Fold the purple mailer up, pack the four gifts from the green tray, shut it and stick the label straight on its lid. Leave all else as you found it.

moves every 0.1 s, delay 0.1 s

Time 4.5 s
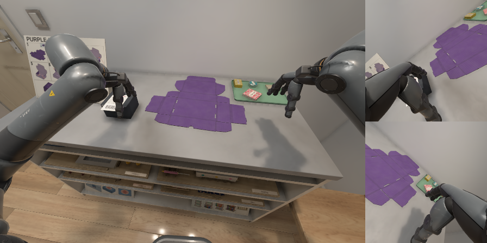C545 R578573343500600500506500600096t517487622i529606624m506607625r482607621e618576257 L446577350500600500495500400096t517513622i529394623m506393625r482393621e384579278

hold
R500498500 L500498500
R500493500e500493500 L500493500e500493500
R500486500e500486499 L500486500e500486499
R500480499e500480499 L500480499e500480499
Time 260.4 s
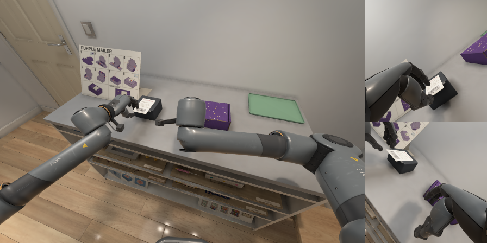C545 R499609343500600501503499600074t516502624i528592625m506592625r483592621e585577296 L440605373515585551475553419022t517473623i525434624m506434624r486434621e379589254

Le491477505
L501501499
hold
hold
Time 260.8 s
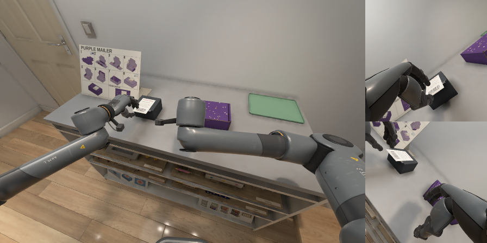C545 R499609343500600501503499600074t516502624i528592625m506592625r483592621e585577296 L440605373515585551475553419022t517473623i525434624m506434624r486434621e375580256

R502498502500499500500r500499500 L499500500
R513488515497493502500t501505500i499494500m500494500r501493500 L498500500
R524477529495487504500t501511500i499489500m500488500r501488500 L498500500
R530474538496484504500t500511500i499489500m500488500r501488500
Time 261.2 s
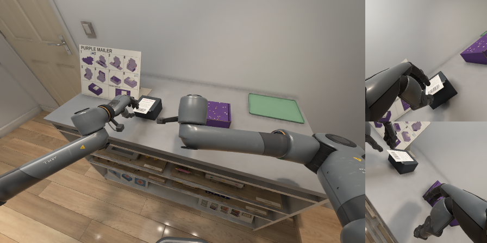C545 R501607345500600499499501600071t516503624i528591625m506591625r484590621e588576295 L439606373516585551475553419022t517473623i525434624m506434624r486434621e375580255

R531477540498483504500t500511500i499489500m500488500r501488500
R530481541500482504500t500510500i499488500m500488500r501488500
R529485541502482505500t500509500i499488500m500488500r501488500
R529488539503483505500t500509500i499494500m500495500r500495500
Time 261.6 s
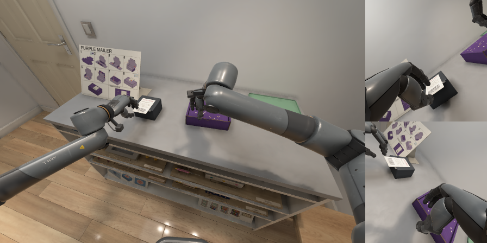C545 R513598362495600494474504596042t517516624i526576625m506575625r485574621e596569291 L439606373515585551475553419022t517473623i525434624m506434624r486434621e375580255

R529492536504483504500t500505500i500497500m500498500r500496500 L500500500
R528495534505483504500t500505499i500495499m500497499
R526497532505483504500t500501500i500497500m500497500
R525499528506483504500t500503500i500498500m500499500
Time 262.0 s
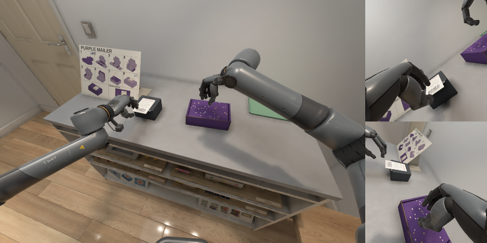C545 R525594378489599497450497586027t517525624i525568625m506568625r486567621e598567290 L439606373515585551475553419022t517473623i525434624m506434624r486434621e375580255

R525501526507483504500t501512497i500494498m500497499
R524503522507483504500t500502500i500499500m500499500
R523504520507483504500i500502500
R523506518507484504500m500501501
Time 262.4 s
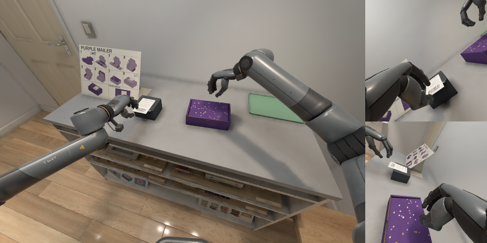C545 R535594389483598502430486570015t518532622i525563624m506565624r486566621e595567292 L439606373515585551475553419022t517473623i525434624m506434624r486434621e375580255

R522508515507484504500
R522510513507484504500
R522510511507484504500
R520511508507484504500
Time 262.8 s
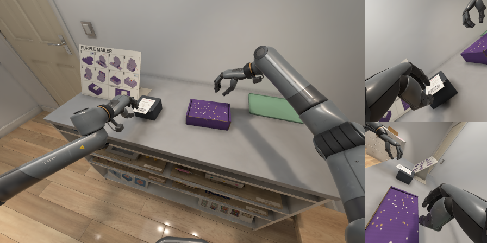C545 R545597396475597507417475549021t517528624i525566624m506566625r486566621e589568297 L439606373515585551475553419022t517473623i525434624m506434624r486434621e375580255

R518511505507485504500
R512508502505490503500
L500500500
hold
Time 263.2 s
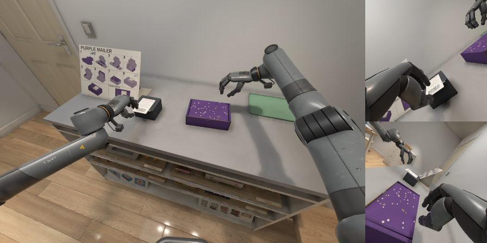C546 R551601399467594510411465529022t517528624i525566624m506566625r486566621e577561304 L439606373515585551475553419022t517473623i525434624m506434624r486434621e375580255

R501500499
hold
hold
hold
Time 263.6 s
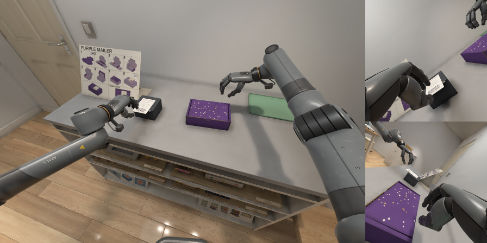C545 R552602399467594510411465528022t517528624i525566624m506566625r486566621e577561304 L439606373515585551475553419022t517473623i525434624m506434624r486434621e375580255

hold
hold
R501499500
hold
hold
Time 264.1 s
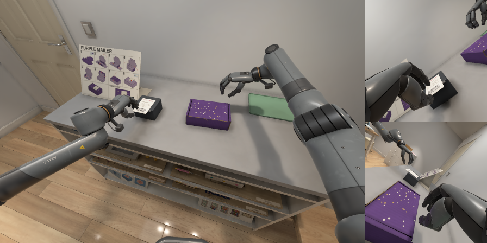C545 R552601399467594510411466529022t517528624i525566624m506566625r486566621e577561304 L439606373515585551475553419022t517473623i525434624m506434624r486434621e375580255

hold
L501506499508500498500
L501513498515500495500
L499518497517499494500
L498518499518499495500
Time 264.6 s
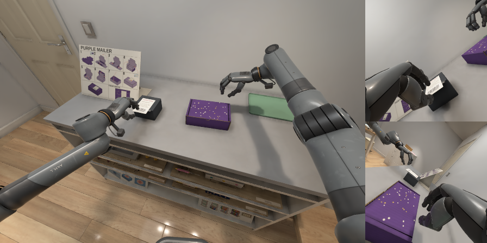C546 R552601399467594510411466529022t517528624i525566624m506566625r486566621e577561304 L439608373518579559477562425022t517473623i525434624m506434624r486434621e379591250

L500517504516500496500
L503514509514500496500
L505510514510500497500
L506506516505500498500t500497500i500502500m500503500r500502500
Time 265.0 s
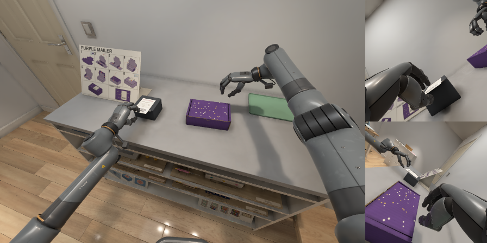C545 R552601399467594510411466529022t517528624i525566624m506566625r486566621e577561304 L440614375523562575482579441022t517473623i525434624m506434624r486434621e400615241

L505501516t500495500i500504500m500505500r500504500
L504500513501499500500i500504500m500505500r500504500
L502500507t500496500i500504500m500505500r500504500
L501499502500500500500t500496500i500504500m500505500r500504500
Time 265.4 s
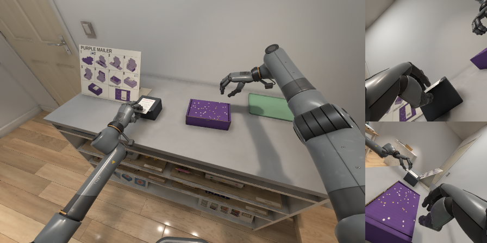C546 R552601399467594510411466529022t517528624i525566624m506566625r486566621e577561304 L442615382524557578483582445014t517469623i525437625m506438625r486437621e408619246

L500499500i500505500m500505500r500504500
Lt500496500i500505500m500505500r500504500
Lt500496500i500505500m500505500r500504500
Lt499500500i500505500m500501500r500504500
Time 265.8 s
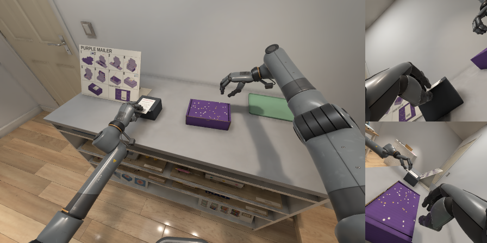C545 R552601399467594510411466529022t517528624i525566624m506566625r486566621e577561304 L442615383524557578483582445005t517465623i524443625m506444625r486442621e408619247

L500500500t500499500i500502500m500502499r500505500
L500494500t501495498i500501499m500503498r501506500
L500486500t501490497i500503498
L500477500
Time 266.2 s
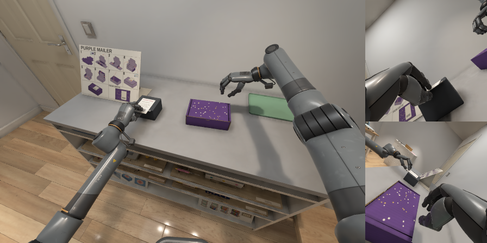C545 R552601399467594510411466529022t517528624i525566624m506566625r486566621e577561304 L442614382524557578483582445002t517465624i524446625m506445625r487448621e408619247

L500471499t500494498i500503499m500502499
L500468499t500496499
L500466499r500501500
L502466500
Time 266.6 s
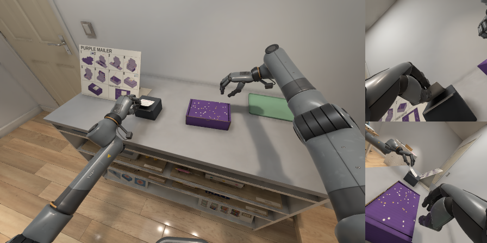C545 R552601399467594510411465529022t517528624i525566624m506566625r486566621e577561304 L442603383524557578483582445000t517460622i524447624m506446624r487450621e400614250

L508470500i500503499e482482513
L525479501499499500500e496491517
L542487501e512503522
L553492501499499501500e523510524
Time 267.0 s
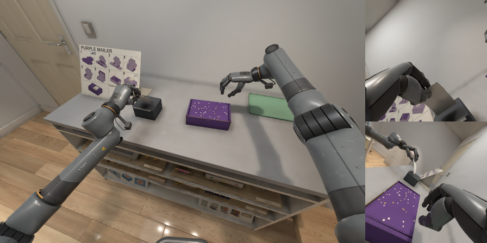C545 R552601399467594510411466529022t517528624i525566624m506566625r486566621e577561304 L447591383523558578484581444000t517460623i524447624m506446624r487451621e394608255

L554495501499498501500e527512525
L553496501499498501500e531511524
L552498501e534511523
L553499501500499501500e537509521
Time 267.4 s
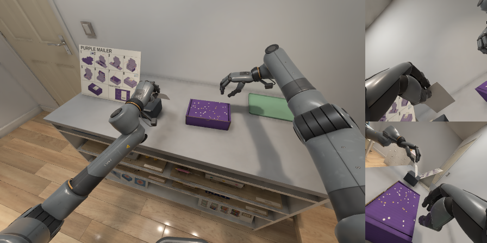C546 R552602399467594510411466529022t517528624i525566624m506566625r486566621e577561304 L469589383521560578484580443000t517460623i524447624m506446624r487451621e405612266

L554500501500498500500e539508520
L553501501
L553503501500499500500
L553504501500499500500
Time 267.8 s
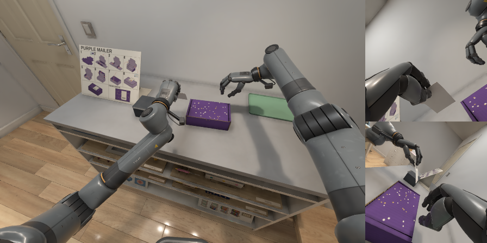C545 R552602399467594510411466529022t517528624i525566624m506566625r486566621e577561304 L492589384519560578485580442000t517460623i524447624m506446624r487451621e421616274

L552505500500499500500e533495518
L553506501500499500500e521486527
L552507502501499500500e517478532
L552508503502499499500e519474534
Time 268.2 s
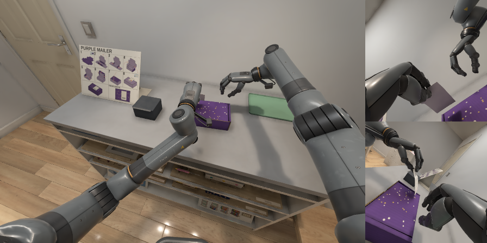C545 R552601399467594510411466529022t517528624i525566624m506566625r486566621e577561304 L514591385517560578486580442000t517460623i524447624m506446624r487451621e436614282

L549507503502499499500e520473531
L530504502502500499500e514482519
hold
L499500500
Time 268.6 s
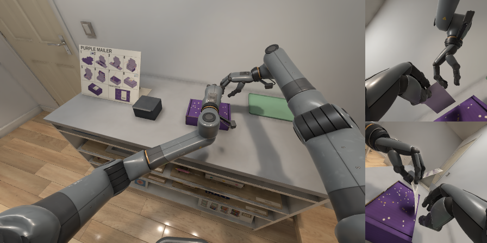C546 R552602399467594510411465529022t517528624i525566624m506566625r486566621e577561304 L533594386516557581489582444000t517460623i524447624m506446624r487451621e444604294

hold
hold
hold
R501501500 L501500500t501497499i500504498m500502500r500501500
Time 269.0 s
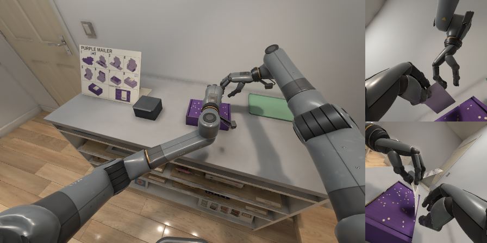C545 R552602399467594510411466529022t517528624i525566624m506566625r486566621e577561304 L533594386517557580489582444000t517460623i524447624m506446624r487451621e444604294

hold
hold
hold
hold
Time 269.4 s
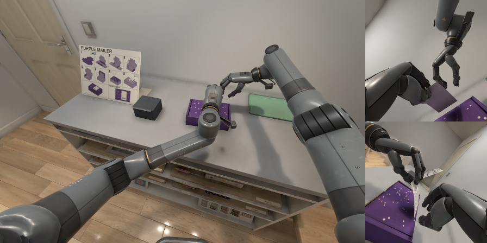C545 R552602399467594510411466529022t517528624i525566624m506566625r486566621e577561304 L533594386517557580489582444000t517461623i524447623m506447625r487452621e444604294

L501505498499499499500
L500510497
L500511497500499499500
L499509498
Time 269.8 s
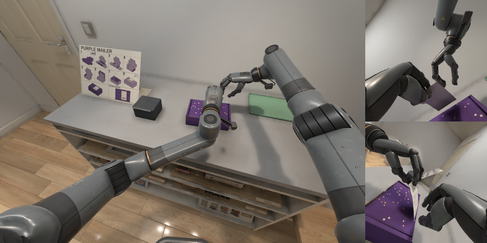C545 R552602399467594510411466529022t517528624i525566624m506566625r486566621e577561304 L534596386516558580490582443000t517461623i524447623m506447625r487452621e444605293

L499510496499500500500
R498500500 L498513493498500500500
R487503500 L498514491498500500500
R476507501 L498513492498500501500
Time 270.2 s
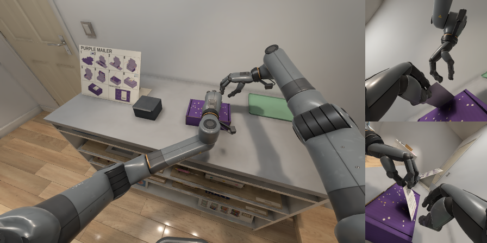C545 R552602399467594510411465529022t517528624i525566624m506566625r486566621e577561304 L533601384516558579490581442000t517461623i524447623m506447625r487452621e444607291

R471509502 L499513494
R471509502 L499514495498500500500
R476510501 L499513496498500500500
R483512500 L499512496498500500500
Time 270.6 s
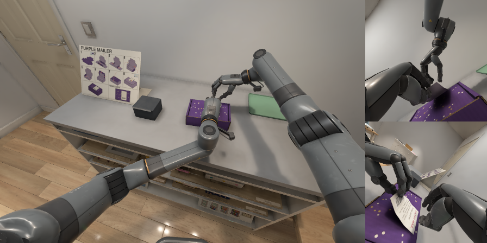C545 R541605400467594510411466529022t517528624i525566624m506566625r486566621e576566304 L533607381516561578490580440000t517461623i524447623m506447625r487452621e443609289

R488514500 L499512497498500501500
R490513500 L500511498e498501500
R494509500e499501500 L500506499499500500500e499500501
Le499500501
